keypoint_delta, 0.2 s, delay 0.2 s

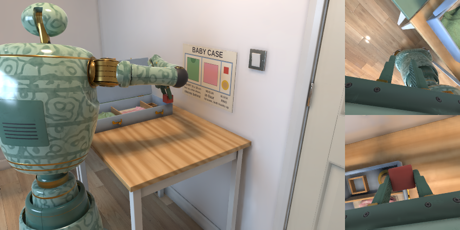R -28 468 1518, 28 94 21, 58 1 -82, 44. L -650 431 1381, 11 99 8, 92 -7 -39, 30. Base. Camera 592, 0 36 93, 100 0 0

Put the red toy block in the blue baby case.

R451501558504499496498499504 L500500500500500500500500500 B500500500
